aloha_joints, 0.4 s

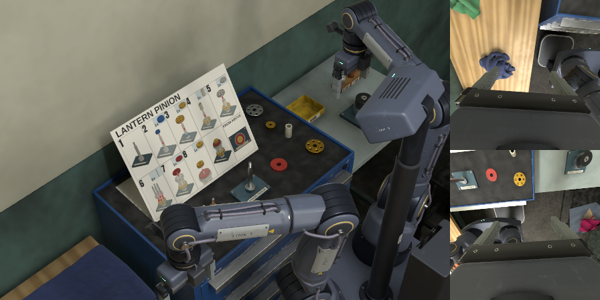R joints 75 -18 64 81 -4 103 -12, 332 -280 310, 0 0 -100, 0 -100 0, 110. L joints 66 -22 8 85 -7 100 -60, 162 468 290, 0 0 -100, 0 -100 0, 110. Torso joints 535. Base. Camera -466 906 1504, 52 -46 -72, -69 -72 -3
[1.157, -0.390, 0.147, 1.480, -0.129, 1.747, -1.055, 1.00, 1.315, -0.314, 1.124, 1.410, -0.063, 1.799, -0.217, 1.00, 0.535, 0.000, 0.000, 0.000]

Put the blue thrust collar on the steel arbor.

[1.157, -0.391, 0.147, 1.481, -0.129, 1.747, -1.054, 1.00, 1.315, -0.313, 1.123, 1.410, -0.063, 1.799, -0.218, 1.00, 0.535, 0.006, 0.014, 0.007]
